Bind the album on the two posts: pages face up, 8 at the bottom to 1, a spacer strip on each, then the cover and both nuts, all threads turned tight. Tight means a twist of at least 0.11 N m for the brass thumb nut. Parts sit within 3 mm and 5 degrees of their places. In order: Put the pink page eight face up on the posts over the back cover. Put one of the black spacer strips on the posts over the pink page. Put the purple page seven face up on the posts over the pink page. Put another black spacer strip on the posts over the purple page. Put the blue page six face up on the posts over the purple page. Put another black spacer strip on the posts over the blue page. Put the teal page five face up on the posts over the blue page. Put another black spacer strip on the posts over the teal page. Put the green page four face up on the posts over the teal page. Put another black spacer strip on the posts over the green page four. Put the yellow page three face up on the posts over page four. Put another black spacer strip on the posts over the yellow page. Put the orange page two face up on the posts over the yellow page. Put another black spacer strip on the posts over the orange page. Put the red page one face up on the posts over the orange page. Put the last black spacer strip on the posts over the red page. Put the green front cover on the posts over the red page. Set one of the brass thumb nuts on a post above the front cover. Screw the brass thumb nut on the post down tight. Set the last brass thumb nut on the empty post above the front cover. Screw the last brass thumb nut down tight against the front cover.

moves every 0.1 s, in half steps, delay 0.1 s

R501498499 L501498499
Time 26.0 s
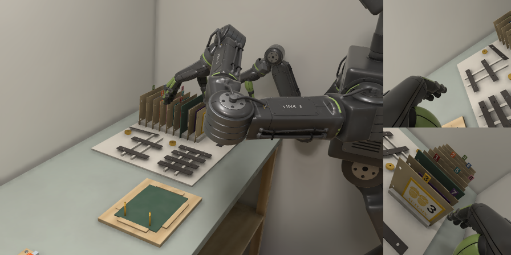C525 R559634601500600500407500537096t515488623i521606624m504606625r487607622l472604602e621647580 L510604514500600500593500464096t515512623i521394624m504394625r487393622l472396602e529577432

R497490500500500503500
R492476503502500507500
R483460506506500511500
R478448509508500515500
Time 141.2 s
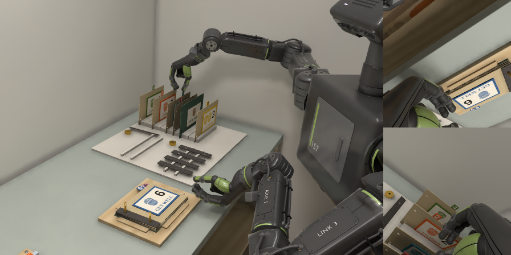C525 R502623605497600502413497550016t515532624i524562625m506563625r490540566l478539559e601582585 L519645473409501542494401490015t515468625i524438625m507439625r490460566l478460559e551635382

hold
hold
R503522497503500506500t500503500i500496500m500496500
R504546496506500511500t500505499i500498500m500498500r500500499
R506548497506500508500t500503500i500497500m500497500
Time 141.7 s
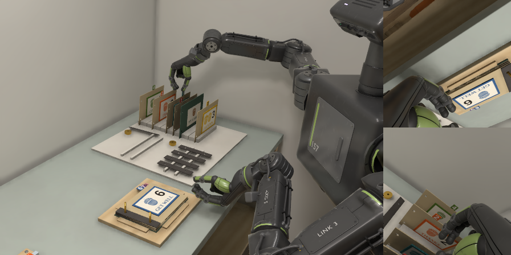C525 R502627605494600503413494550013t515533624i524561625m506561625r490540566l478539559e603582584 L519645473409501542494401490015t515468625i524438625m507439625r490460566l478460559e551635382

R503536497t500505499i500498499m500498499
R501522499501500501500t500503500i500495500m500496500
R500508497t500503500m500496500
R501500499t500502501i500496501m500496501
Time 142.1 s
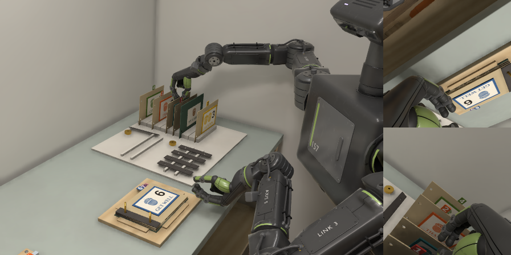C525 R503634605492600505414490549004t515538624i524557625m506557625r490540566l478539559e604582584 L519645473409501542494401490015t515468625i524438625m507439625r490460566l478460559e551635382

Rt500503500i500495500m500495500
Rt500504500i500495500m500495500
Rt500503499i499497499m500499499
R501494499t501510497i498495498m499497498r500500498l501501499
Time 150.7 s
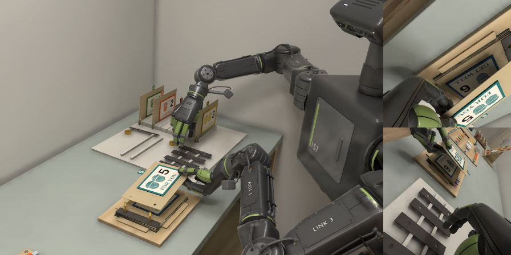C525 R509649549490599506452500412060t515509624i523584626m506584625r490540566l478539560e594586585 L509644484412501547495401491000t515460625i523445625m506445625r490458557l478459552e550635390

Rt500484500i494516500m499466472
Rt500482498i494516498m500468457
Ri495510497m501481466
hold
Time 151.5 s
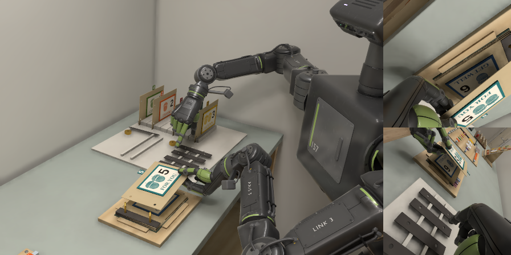C525 R509649549490599506452500412070t515488623i516601625m506543576r490540566l478539560e594586585 L509644484412501547495401491000t515460625i523445625m506445625r490458557l478459552e550635390

Rm500500499
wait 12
Lt499492497i500504499
hold
hold
hold
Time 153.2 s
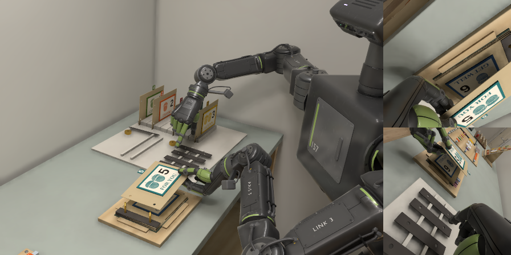C525 R509649549490599506452500412070t515488623i516601625m506543574r490540566l478539560e594586585 L509644484412501547495401491000t515460625i524444626m506445625r490458557l478459552e550635390

hold
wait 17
Lt500492497i499505498
hold
hold
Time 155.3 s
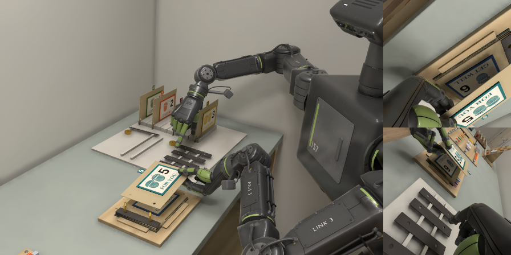C525 R509649549490599506452500412070t515488623i516601625m506543574r490540566l478539560e594586585 L509644484412501547495401491000t515460624i524445625m506445625r490458557l478459552e550635390

hold
hold
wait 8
Lt501491498
hold
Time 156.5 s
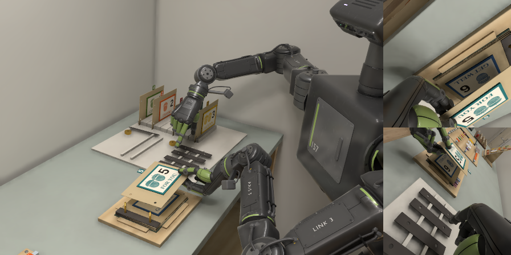C525 R509649549490599506452500412070t515488623i516602625m506543574r490540566l478539560e594586585 L509644484412501547495401491000t515460624i524445625m506445625r490458557l478459552e550635390

hold
hold
hold
hold
Rt500510501i499489500 L495506487502500504500
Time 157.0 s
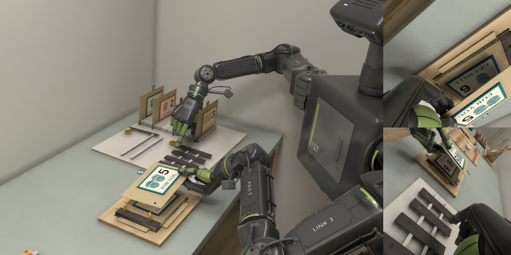C525 R509649549490599506452500412070t515488623i516602625m506543574r490540566l478539560e594586585 L509644484412501547495401491000t515460625i524445625m506445625r490458557l478459552e550635390

L489514479502498510500
Rt500509501i500491500 L491516478502498510500
Rt500507501 L494512483502500507500
Rt500507501i500496501m500500499 L498504490
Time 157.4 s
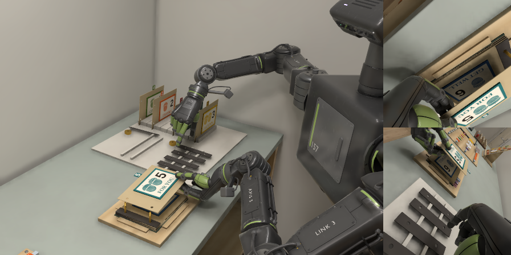C525 R509649549490599506452500412054t515498624i515591625m506543574r490540566l478539560e594586585 L507647481412495546500401490000t515460625i524445625m506445625r490458557l478459552e552637386

Rt500503500i500501500m499500500
Rt500503500i500497500m500500499r500500499l501500499 L501498499
Rt500505500i500494500m500500497r500500497l501500497
Rt500499500i500501500m500500501r500500501l501500500
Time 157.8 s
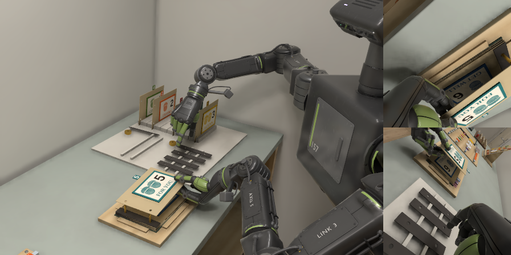C525 R509649549490599506452500412048t515504625i515589626m506544574r490540566l479539559e594586585 L506648480412494547501401490000t515460625i524445625m506445625r490458557l478459552e552637385

Rm500500501r500500501l500500501 L501496499500500503500
Rm500500502 L501496499502498504500
L501498499502498504500
L501498499502500504500
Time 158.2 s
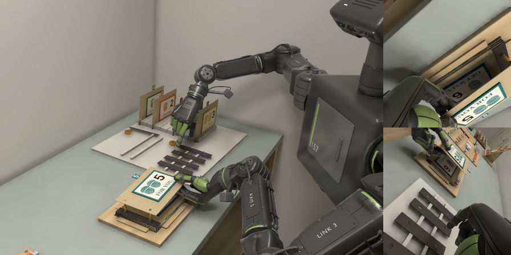C525 R509649549490599506452500412049t515503625i515590626m506543574r490540566l479539559e594586585 L506647480411493546503401489000t515460625i524445625m506445625r490458557l478459552e553637385

hold
hold
Rt500502499i500498497 L504502498
Rt500507494i500490485 L504506498
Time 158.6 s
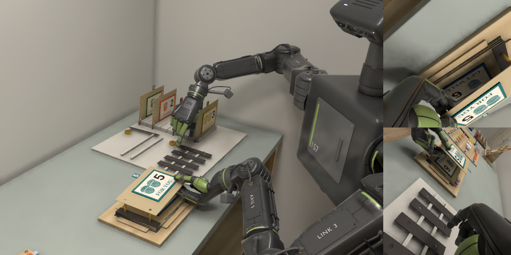C525 R509649549490599506452500412050t515502625i515590626m506543574r490540566l479539559e594586585 L506647480412491546504401489000t515460625i524445625m506445625r490458557l478459552e553637385

Rt500510486i500491485 L501508499
Rt500506490i500497492 L501508499
Rt500502493i500500497 L501504499504500498500
Rt500501499i501498498 L501500496508500497500
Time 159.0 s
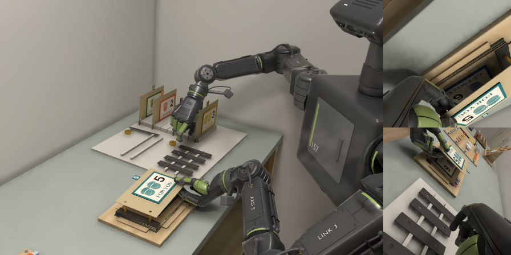C525 R509649549490599506452500412035t515512613i515581612m506543574r490540566l479539559e594586585 L506649480412491546504401488000t515460625i524445625m506445625r490458557l478459552e554638385

Rt499501496i501499498
Rt500501497
hold
Ri499500500
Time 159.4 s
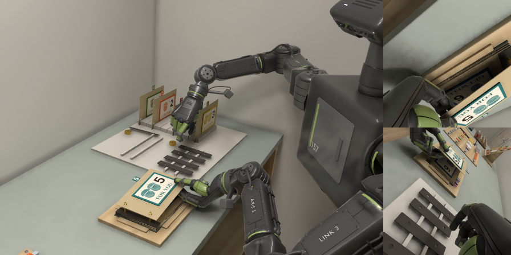C525 R509649549490599506452500412033t515513609i516580610m506543574r490540566l479539559e594586585 L506649480412491546503401485000t515460625i524445625m506445625r490458557l478459552e554639384

Rt501504497i500494498
Rt501507499i500499500 L500496497507502496500
Rt500503500i500497499m500500498r500500499l500500499 L498496496514502491500
Rt500501499i500498499m500501500r500500501l501500500 L500496494517500491500
Rt500501499i500501500m500500501r500500501 L501496496517500494500t501493498i499504499m500502500
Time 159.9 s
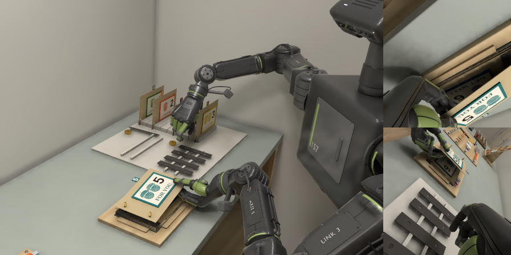C525 R509649549490599506452500412027t516518608i516576609m506544573r490540566l479539559e594586585 L506649479411492546498403477000t515460625i524445625m506445625r490458557l478459552e555639382

Rt500502498i500498498m500500499r500500499l500500499 L500496497510500495500t500498500i500501500m500501500
R504500498t501504499i501494499m500499500r500500499l500500501 L501496499t500501500i500499500m500499500
R519514504t501504499i501494499 L503494503498500496500t500503500i500497500m500497500
R534532510499502501500i501495500m500500501r500500501l500500501e533506500 L504492507495500490500t500505499i500495499m500495499
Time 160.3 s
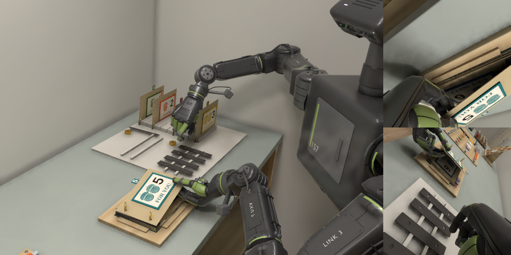C525 R510650549490599506452501412021t516522606i517571608m506543574r490540565l479539560e595586585 L506649479411493545494404473003t516462625i525443626m506443626r490458557l478459552e556639381

R543546513i500498500 L507492512491500481500t500508499i500493499m500493499r500502503l500500502
R543554513500502503500 L513496518486500474500t500505500i499495500m500497500r500502506l501503503
R526548508t500499500 L518498525485500472500l501502504
R510536501t500501500i500497499m500500499r500500499l501501499 L524504530485500472500i499501500l500500502
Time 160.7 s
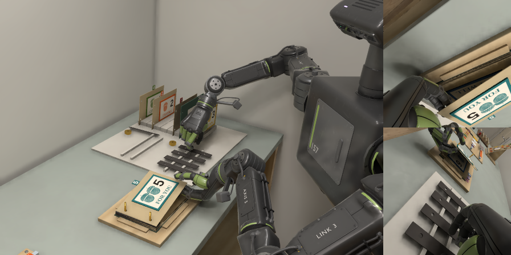C525 R518661552489599506451499413019t517523606i517569608m506543574r490540566l478539560e601586585 L508649484412512545478404482016t515468625i524436625m506438625r490460562l478461555e550636389

R500518497t500502500i500499500m500501500r500501500l501500500 L528504529489500479500i500502500r500500502l500500502e486478547
Ri500498500m500500499r500500499l500500499e497504500 L533502523494500489500t500500499r500500502e493486534
Ri500501500m500500501r500500501l500500501 L538500503499500501500l501500502
Ri500501500l500500501 L539498482498500511500r500500502l501500502
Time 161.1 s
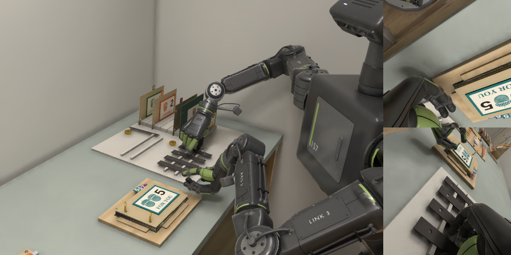C525 R518664552489599506451499413016t517525606i517568607m506544574r490540566l479539559e600587585 L515650488413522544469406488014t516468624i524438625m506439626r490460564l478461558e549633395

Rl501500500 L528486455498498523500
L518480440498498531500
R501498499l500500499 L508480439498498531500l500500501
L505482450498498526500
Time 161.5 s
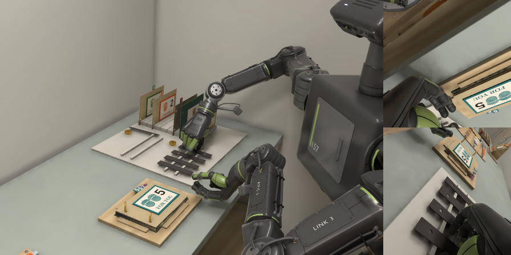C525 R518664552489599506451499413016t517525606i517569607m506544575r490540567l479539560e600587585 L519646477410506543489401489014t516468624i524438625m506439626r490460566l479461559e550634386

L505488472
hold
hold
hold
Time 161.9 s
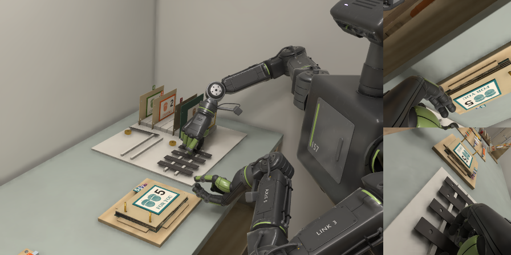C525 R518664552489599506451499413016t517525606i517569607m506544575r490540567l479539559e600587585 L520645474409501543494401489014t516468624i524438625m506439626r490460566l478461560e550633383

Rt501505500i501495500
hold
hold
Ri500495500
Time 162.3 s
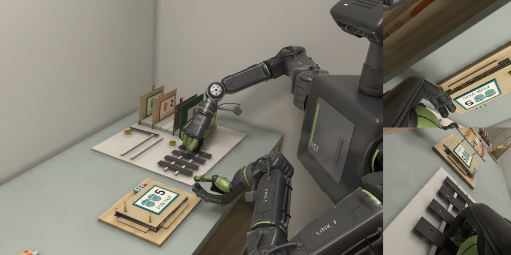C525 R518664552489599506451499413010t518530606i518564607m506544575r490540567l479539559e600587585 L520645474409501542494401489014t516468624i524438625m506439626r490460566l478461560e550633383

Rt500501500
Rt500499500i499500500
Rt500500499i500499499m500500499r500500499
Rt500502498i500498498m500500497r500500497l500501498
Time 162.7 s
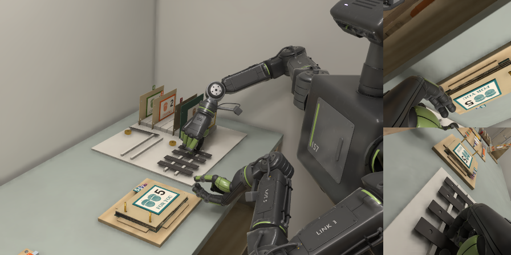C525 R518664552489599506451499413009t517529606i518563607m506544574r490540566l479539559e600587585 L520645474409501542494401489014t516468624i524438625m506439626r490460566l478461560e550634383

Rt500504499i501495499l501500497
Ri501495499m500500497r500500497l501500497
R501496499i501494498m500500497r500500497l501500498
R501492499t500506498i501493498m500500497r500500497l500500498
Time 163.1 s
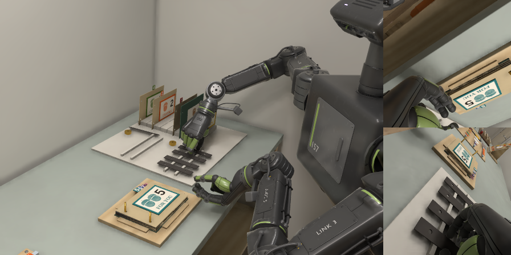C525 R518664552489599506451499413009t517530607i518562608m506544570r490540563l479539556e600587585 L520645474409501542494401489014t516468624i524438625m506439626r490460566l478461560e550634383

R501482499t501507497i501493497m500500497r500500497l500500498
R500462497
R497442489m500500497r500501497l501501498
R483442457
